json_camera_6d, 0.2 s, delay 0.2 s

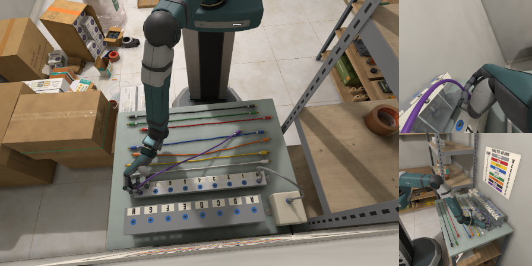R -212 215 768, 25 96 -15, -97 24 -9, 0, tips 18 37 105, 19 55 107, 7 44 66. Base. Camera 827, -3 -44 -90
{"arm": {"position": [-0.212, 0.215, 0.768], "rotation": [0.051, -0.166, -0.985, -0.967, 0.240, -0.090], "gripper": 0.000, "thumb": [0.018, 0.037, 0.105], "index": [0.019, 0.055, 0.107], "middle": [0.007, 0.044, 0.066]}, "base": [0.000, 0.000, 0.000]}

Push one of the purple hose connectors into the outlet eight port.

{"arm": {"position": [-0.211, 0.213, 0.767], "rotation": [0.049, -0.165, -0.985, -0.966, 0.242, -0.088], "gripper": 0.008, "thumb": [0.017, 0.030, 0.107], "index": [0.018, 0.063, 0.108], "middle": [0.007, 0.043, 0.074]}, "base": [0.000, 0.000, 0.000]}
